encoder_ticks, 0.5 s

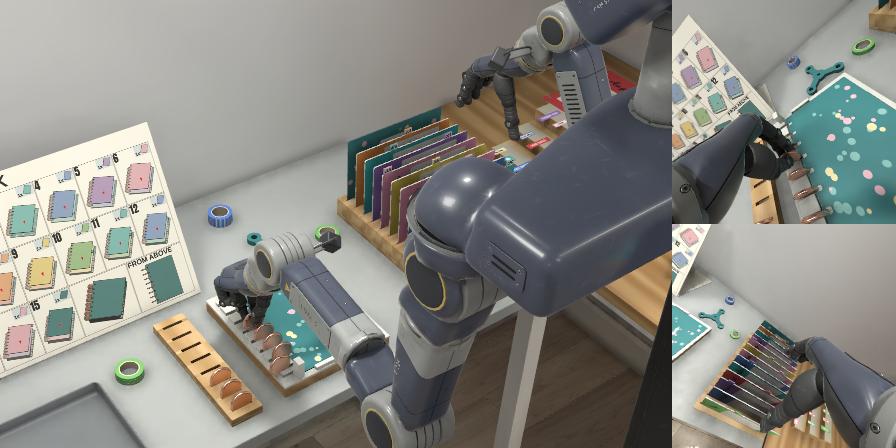R joints 13 37 -10 115 9 -115 3, 482 -220 1127, 0 0 -100, 100 0 0, 96, tips 15 -12 123, 21 106 124, 4 106 125, -13 107 122, -28 104 102. L joints 0 15 -3 80 -1 -58 3, 551 178 858, 0 0 -100, -100 1 0, 0, tips 14 -40 124, 24 -54 126, 6 -55 125, -10 -43 56, -22 -42 51. Torso joints 692. Base. Camera -527 851 2049, 62 -48 -62, -59 -81 3
2201,2473,1934,3360,2149,743,2083,96,15,-12,123,21,106,124,4,106,125,-13,107,122,-28,104,102,2049,2219,2011,2964,2037,1385,2085,0,14,-40,124,24,-54,126,6,-55,125,-10,-43,56,-22,-42,51,692,0,0,2048

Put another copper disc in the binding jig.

2201,2473,1934,3360,2149,743,2083,96,15,-12,123,21,106,124,4,106,125,-13,107,122,-28,104,102,2050,2217,2012,2964,2038,1387,2082,0,17,-58,118,21,-43,122,6,-46,120,-11,-43,56,-22,-42,51,692,0,0,2048
